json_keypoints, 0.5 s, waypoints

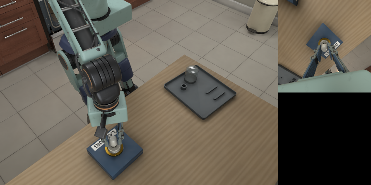R 519 -323 92, -1 0 -100, -56 -83 0, 25. Base. Camera 842 -527 729, -47 46 -75, 71 71 -1
{"arm": {"points": [519.8, -322.8, 212.3, 532.0, -304.1, 92.2, 506.4, -341.7, 92.4]}, "base": [0.0, 0.0, 0.000]}

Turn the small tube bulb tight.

{"arm": {"points": [519.0, -322.4, 212.4, 530.7, -308.3, 92.3, 507.3, -338.0, 92.5]}, "base": [-0.1, 0.1, 0.000]}
